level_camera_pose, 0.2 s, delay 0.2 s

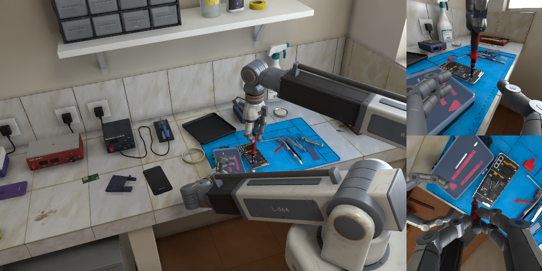R 125 748 1004, 1 100 0, 60 0 80, 6, tips 0 -13 145, 12 12 146, -12 10 147. L 76 831 950, 65 22 73, 75 0 -66, 69, tips 0 44 145, 12 -42 147, -12 -43 147. Camera 896, -4 59 81, 100 7 0
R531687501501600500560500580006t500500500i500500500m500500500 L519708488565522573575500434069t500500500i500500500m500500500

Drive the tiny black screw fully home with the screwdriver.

R532687502501600500468500595000t500508497i500492497m500496499 L519708488565522573575500434070
